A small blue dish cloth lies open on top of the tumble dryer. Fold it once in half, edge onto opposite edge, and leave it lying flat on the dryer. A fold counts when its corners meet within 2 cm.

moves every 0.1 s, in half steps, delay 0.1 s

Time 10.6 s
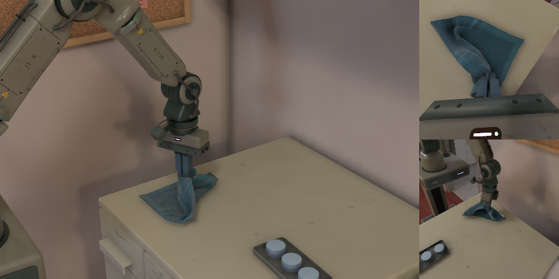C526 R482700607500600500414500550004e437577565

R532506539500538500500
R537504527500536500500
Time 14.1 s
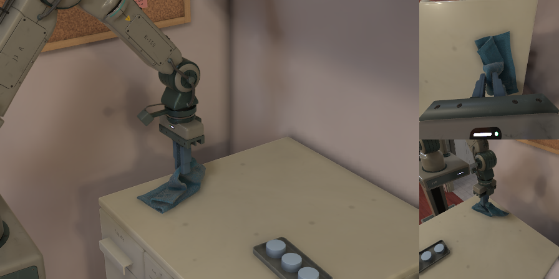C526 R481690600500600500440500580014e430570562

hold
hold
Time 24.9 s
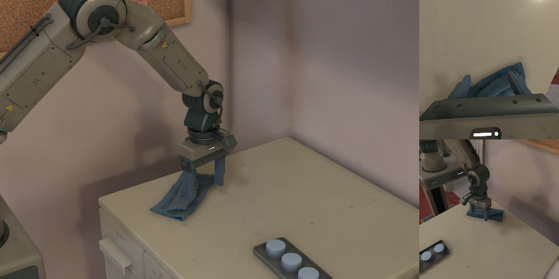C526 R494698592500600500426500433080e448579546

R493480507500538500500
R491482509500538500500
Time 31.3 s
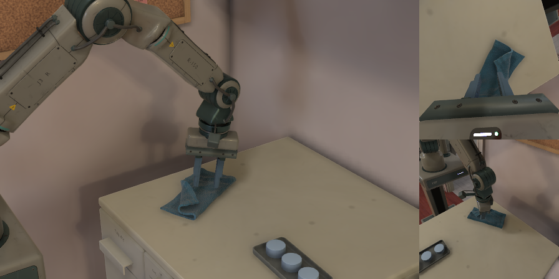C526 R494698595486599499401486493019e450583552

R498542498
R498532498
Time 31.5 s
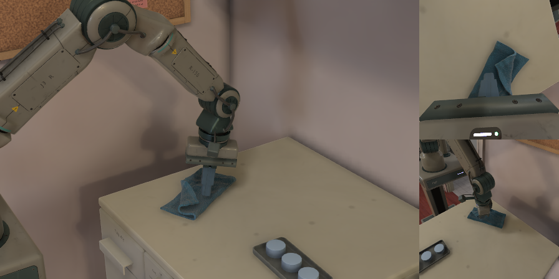C526 R494703594486599499401486493000e451585552

R498524500
hold
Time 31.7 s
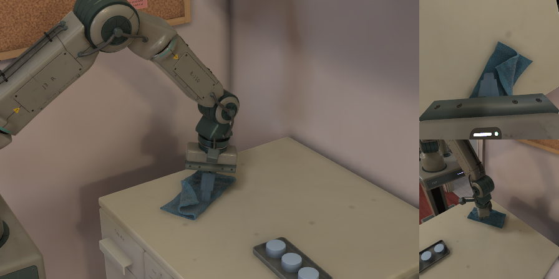C526 R494706594486599499401486493000e453587553

R500504500
hold
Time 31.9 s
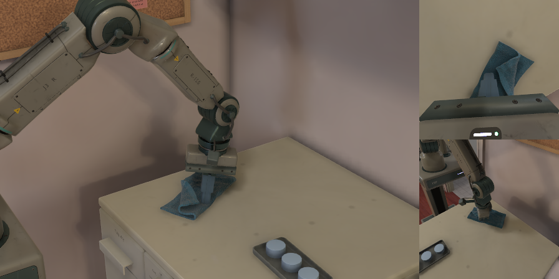C526 R494706594486599499401486493000e453587553

hold
R500500500500500500540
R500498500500500500540
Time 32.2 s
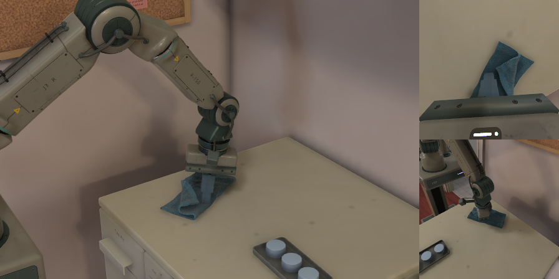C526 R494706594486599499401486493000e453587553

R500496500500500500540
R500496500500500502540
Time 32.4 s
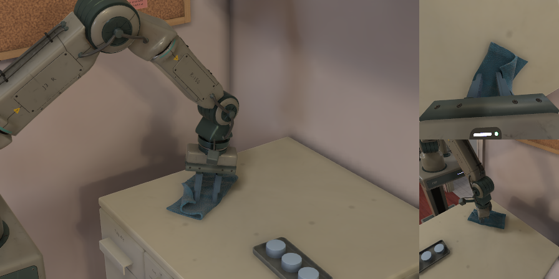C526 R494706594486599499401486493040e453587553

R500498500500500502540
R500500500500500500518
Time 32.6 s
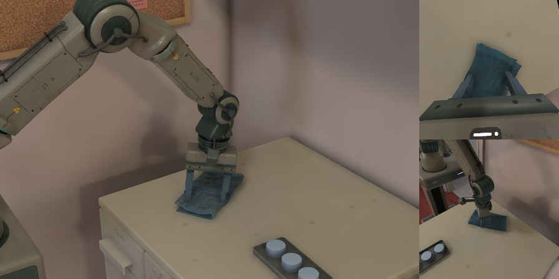C526 R494705594486599499401486493080e453587553

R500504500
hold
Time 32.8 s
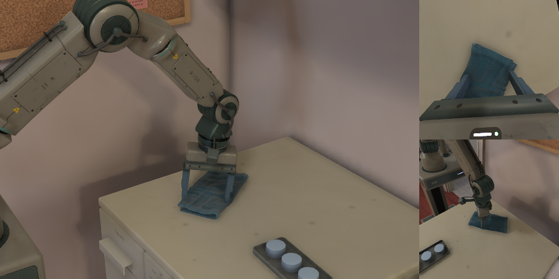C526 R494705594487599499401487493086e453587553

hold
R500496500
R500484500
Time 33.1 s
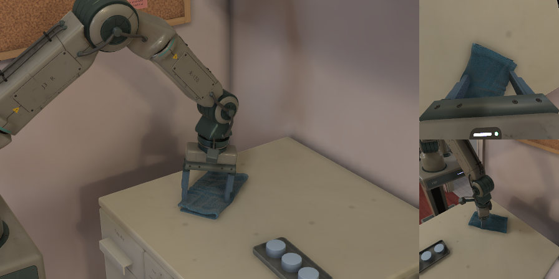C526 R494705594487599499401487493086e452587553

R500462504500504500500
R501440510500508496500
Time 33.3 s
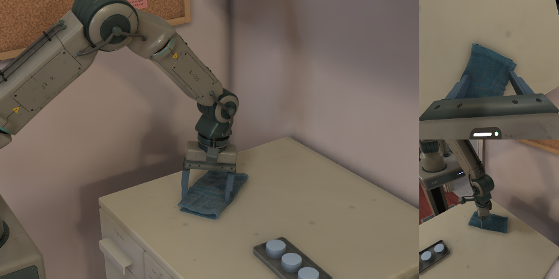C526 R494704594487599499401487493086e452586553

R500422522499512492500
R502412536499514490500
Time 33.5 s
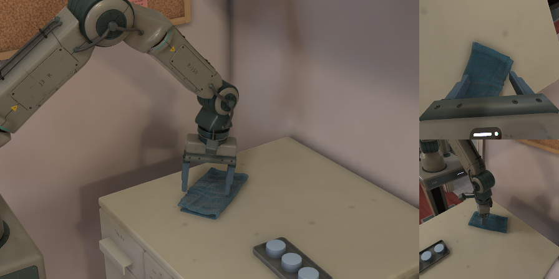C526 R494698595488599499401488495086e449583552

R503410550501516490500
R503416554501518488500
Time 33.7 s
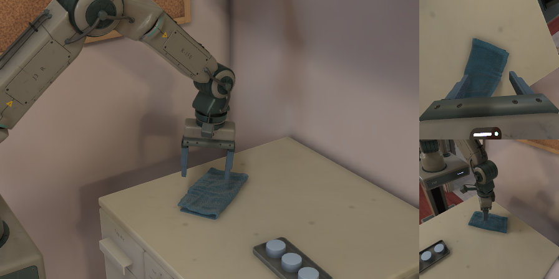C526 R494689598491600499400491500086e445578553

R502430544501518488500
R501446528499516490500
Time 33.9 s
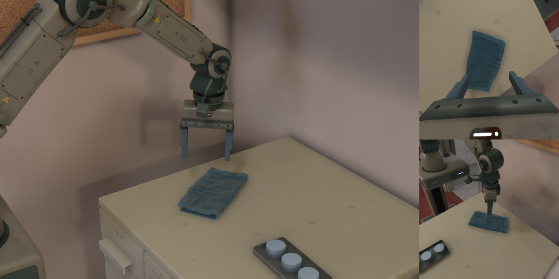C526 R495681604495600500400495507086e441575555

R501470514
hold
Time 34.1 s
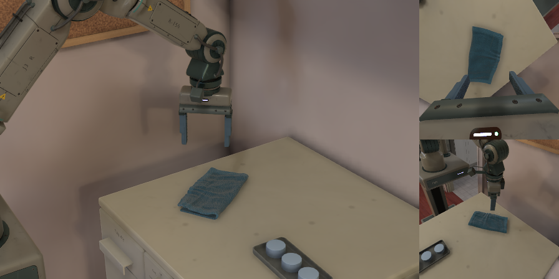C526 R494675607499600500401499512086e437573556

hold
R500500500500500500500
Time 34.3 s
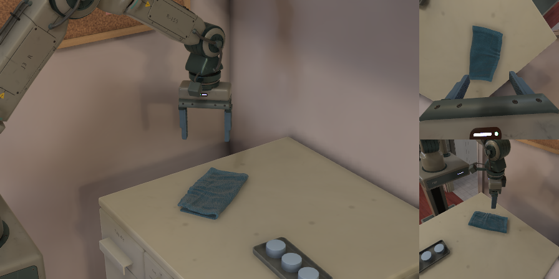C526 R495673608500600500401500514086e437573556

hold
hold
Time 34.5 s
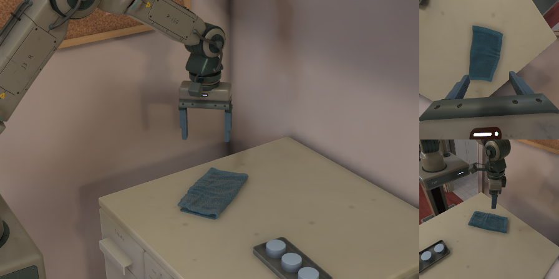C526 R495673608500600500401500514086e437573556

hold
hold
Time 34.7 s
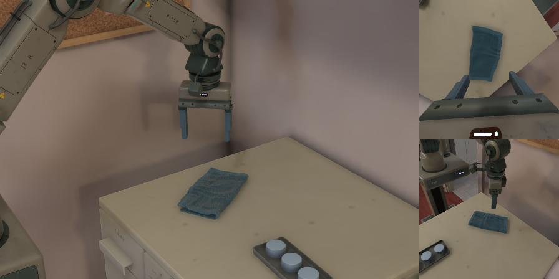C526 R495673608500600500401500514086e437573556

hold
hold
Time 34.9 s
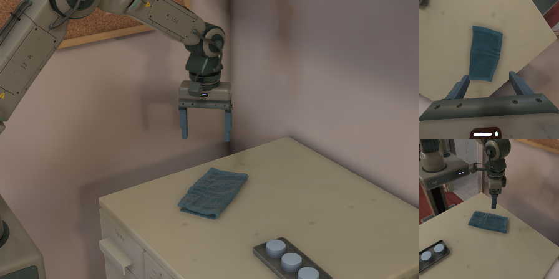C526 R495673608500600500401500514086e437573556

hold
hold
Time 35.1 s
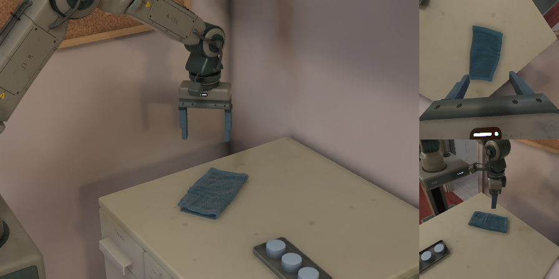C526 R495673608500600500401500514086e437573556

done
